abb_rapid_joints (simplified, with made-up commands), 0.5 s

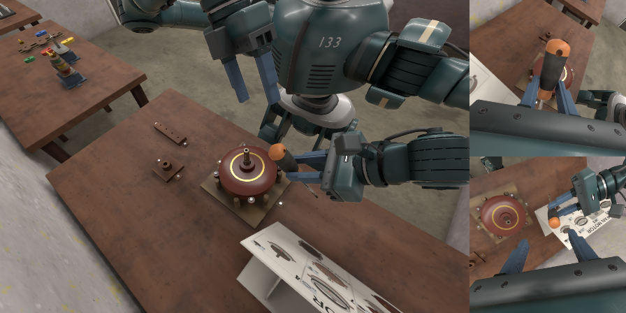R joints 111 21 -66 101 -69 87 -83, 366 43 377, 11 47 -88, 11 87 48, 70. L joints 113 77 -102 128 -52 49 -27, 372 146 247, 17 -77 -61, -95 -30 11, 30. Torso joints 379. Base. Camera 604 220 623, -39 -41 -82, -64 77 -8
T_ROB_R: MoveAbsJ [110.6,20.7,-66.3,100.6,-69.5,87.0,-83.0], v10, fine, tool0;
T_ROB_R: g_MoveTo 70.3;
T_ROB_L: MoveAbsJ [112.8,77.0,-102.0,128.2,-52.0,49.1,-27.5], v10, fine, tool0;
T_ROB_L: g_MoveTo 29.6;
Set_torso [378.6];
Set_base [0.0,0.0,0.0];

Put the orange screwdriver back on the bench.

T_ROB_R: MoveAbsJ [110.6,20.8,-66.3,100.7,-69.5,87.0,-83.0], v10, fine, tool0;
T_ROB_L: MoveAbsJ [114.6,87.8,-104.7,138.2,-78.2,58.2,21.9], v200, fine, tool0;
T_ROB_L: g_MoveTo 0.2;
Set_base [-0.1,0.0,0.0];
